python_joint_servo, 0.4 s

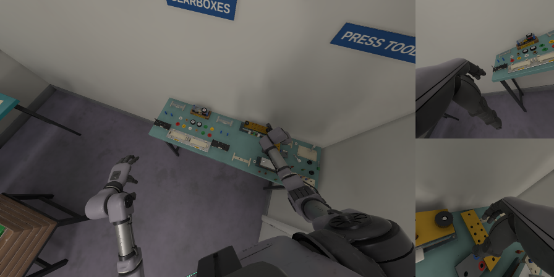R joints -1 22 72 -15 -73 97, 361 -554 69, 0 1 -100, -4 -100 -1, 63, tips 15 8 124, 24 86 125, 5 86 125, -11 40 66, -27 38 60. L joints -14 14 123 22 -59 -7, 435 276 231, 21 -9 -97, -94 24 -23, 96, tips 15 12 123, 26 -105 124, 5 -106 125, -16 -106 122, -40 -102 103. Torso joints 646. Base. Camera 212 -19 933, 34 -12 -93, -35 -94 0
right.servo_j([-0.024, 0.389, 1.258, -0.262, -1.272, 1.701])
right.gripper.move(0.063)
right.move_thumb(0.015, 0.008, 0.124)
right.move_index(0.024, 0.086, 0.125)
right.move_middle(0.005, 0.086, 0.125)
right.move_ring(-0.011, 0.040, 0.066)
right.move_little(-0.027, 0.038, 0.060)
left.servo_j([-0.247, 0.247, 2.150, 0.382, -1.021, -0.117])
left.gripper.move(0.096)
left.move_thumb(0.015, 0.012, 0.123)
left.move_index(0.026, -0.105, 0.124)
left.move_middle(0.005, -0.106, 0.125)
left.move_ring(-0.016, -0.106, 0.122)
left.move_little(-0.040, -0.102, 0.103)
torso.move(0.646)
base.move(0.000, 0.000, 0.000)

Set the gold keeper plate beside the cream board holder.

right.servo_j([0.083, 0.371, 1.090, -0.248, -1.383, 1.933])
right.move_thumb(0.016, 0.007, 0.124)
